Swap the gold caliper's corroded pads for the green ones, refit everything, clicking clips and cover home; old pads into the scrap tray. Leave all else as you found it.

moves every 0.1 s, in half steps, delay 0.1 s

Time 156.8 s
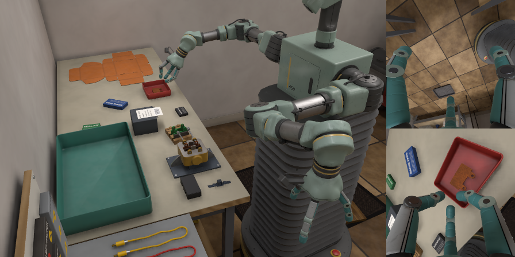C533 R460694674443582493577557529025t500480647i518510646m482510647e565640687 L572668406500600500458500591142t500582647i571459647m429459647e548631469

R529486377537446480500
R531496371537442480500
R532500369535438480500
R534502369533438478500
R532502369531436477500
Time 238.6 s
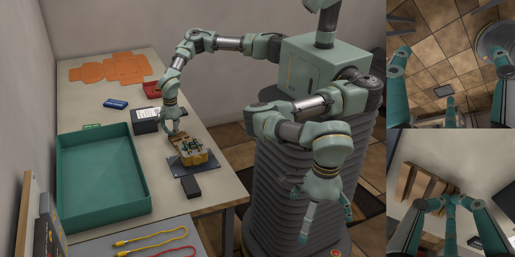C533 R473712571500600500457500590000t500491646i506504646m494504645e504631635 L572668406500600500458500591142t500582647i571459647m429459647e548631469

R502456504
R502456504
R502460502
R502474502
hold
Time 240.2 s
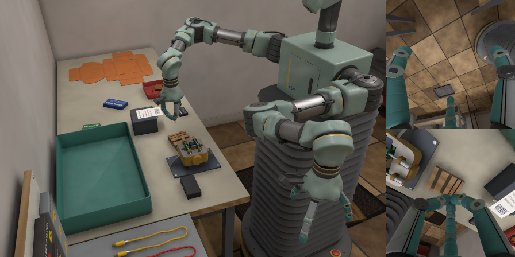C533 R477686558501600501459499591000t500491646i506504646m494504645e502617624 L572668406500600500458500591142t500582647i571459647m429459647e548631469

R550496365504508498500
R550498367504508498500
R550500371504508498500
R546502381502508498500
R540508398502506498500
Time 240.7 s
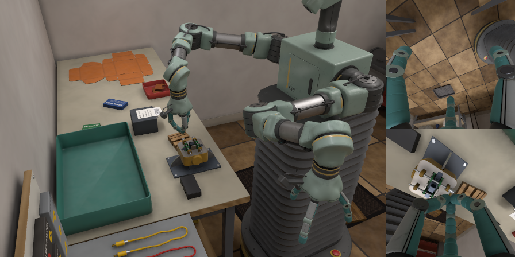C533 R487685530502600505464496593000t500491646i506504646m494504645e498616597 L572668406500600500458500591142t500582647i571459647m429459647e548631470

R532516421i486487489m511489492
R520526454
R511530479
R504524496
hold
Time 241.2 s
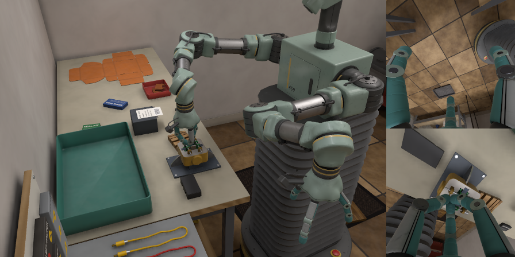C533 R491688517503600506466495594000t500491646i506503646m494503646e499619586 L572668406500600500458500591142t500582647i571459647m429459647e548631470

hold
hold
hold
hold
hold
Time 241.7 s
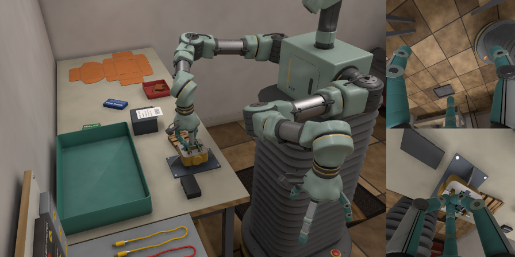C533 R492690517503600506466495594000t500491646i506503646m494503646e499619586 L572668406500600500458500591142t500582647i571459647m429459647e548631470

hold
R501502506494504501500
R501504508490506501500
R503506508490506501500t501515491m510490492
R503506506
R503508504
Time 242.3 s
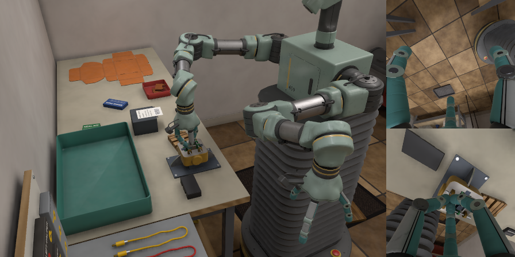C533 R491690517503600501469500595000t500491646i506503646m494503646e498621590 L572668406500600500458500591142t500582647i571459647m429459647e548631470

R502510502
R502514502
R502516504
R504518504
R503518504
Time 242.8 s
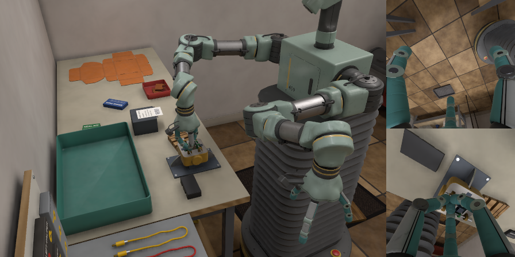C533 R491693517503600501469500595000t500491646i506503646m494503646e498622589 L572668406500600500458500591142t500582647i571459647m429459647e548631470

hold
Rt501515491i487486489m509490493
R502502504
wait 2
Rt500508496i493493495m504495497
Rt500501500i499500500m501500500
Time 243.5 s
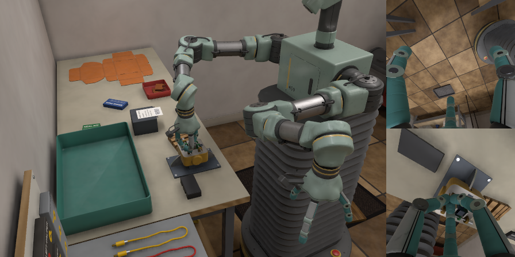C533 R492694517503600501469500595000t500491646i506503646m494503646e498623589 L572668406500600500458500591142t500582647i571459647m429459647e548631470

Rt500499500i501501500m499501500
Rt500498500i502501500m497501500
Rt500497499i503501499m496502499
Rt500492499i508504499m492504500
Rt500492500i508505500m492504501
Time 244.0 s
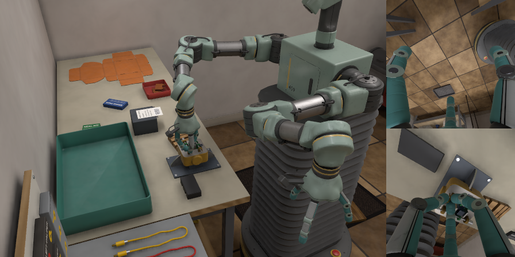C533 R491694517503600501469500595007t500487646i509505646m491505645e498623589 L572668406500600500458500591142t500582647i571459647m429459647e548631470

Rt500496500
Ri503502501m497502501
hold
hold
hold
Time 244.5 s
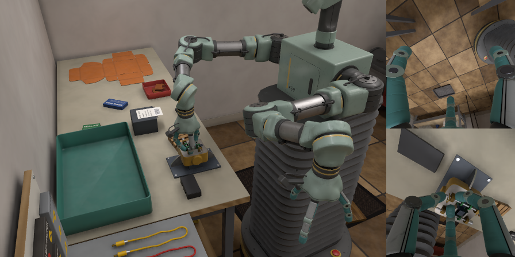C533 R491694517503600501469500595021t500481646i516509646m484509647e498623589 L572668406500600500458500591142t500582647i571459647m429459647e548631470

R502490504
R502472504
R500458516
R498458534498498502500
R492472564498496502500
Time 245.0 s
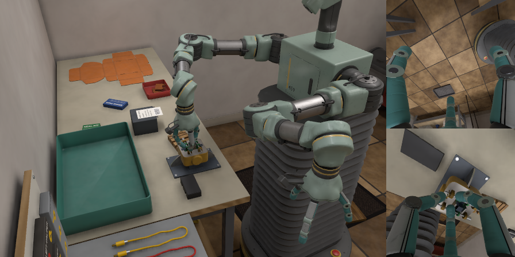C533 R491689519503600501469500595021t500481646i516509646m484509647e498620591 L572668406500600500458500591142t500582647i571459647m429459647e548631470

R487488593498494502500
R482502617500492500500
R480508631500492500500
R480510637500492500500
R478510636500492502500
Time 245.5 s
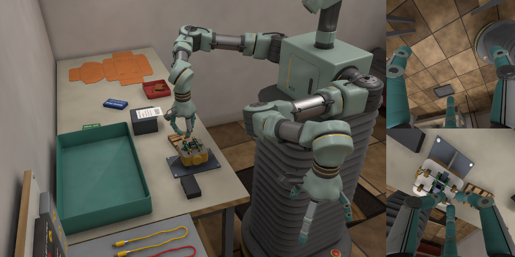C533 R488688540502600500464501593021t500481646i516509646m484509647e499619612 L572668406500600500458500591142t500582647i571459647m429459647e548631470

R478512636500492502500
R478514636500492502500
R480526631500492502500
R484542619500492502500
R487558595
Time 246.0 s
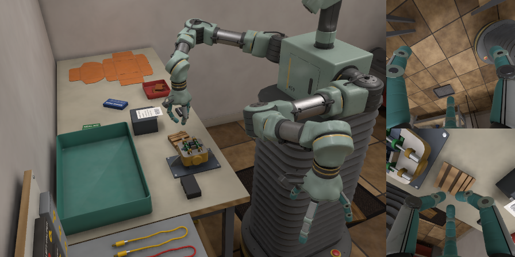C533 R483692566500600499459501591021t500481646i516509646m484509647e505621636 L572668406500600500458500591142t500582647i571459647m429459647e548631469

R492568568502496500500
R495564542
R497554522
R499536512
R501520506
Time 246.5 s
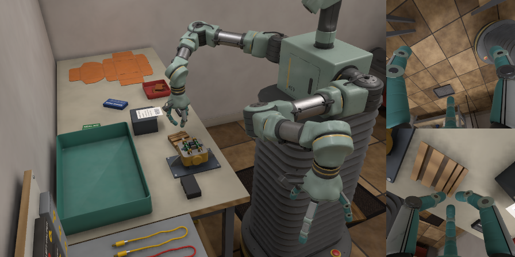C533 R481704575500600500457500590021t500481646i516509646m484509647e508627642 L572668406500600500458500591142t500582647i571459647m429459647e548631469

hold
hold
hold
R502512504t500502500i498499500m502499500
R502524502498498500500t500503499i495498498m505497498
R502536502t500502500i498499500m501499500
